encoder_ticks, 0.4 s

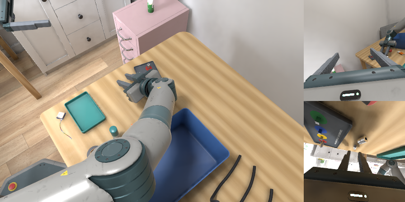R joints 88 9 -128 62 1 45 -106, 664 115 41, -20 79 -58, -97 -24 0, 32. L joints 5 14 43 138 -111 77 -33, 533 378 261, 93 -37 -7, -37 -91 -17, 128. Torso joints 692. Camera 513 -372 755, 24 43 -87, 85 -52 -2
3053,2148,587,2751,2060,2564,839,32,2110,2207,2532,3624,786,2925,1669,128,692

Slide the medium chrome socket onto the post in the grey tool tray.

3030,2139,589,2715,2054,2584,829,32,2111,2207,2532,3623,786,2925,1669,128,692
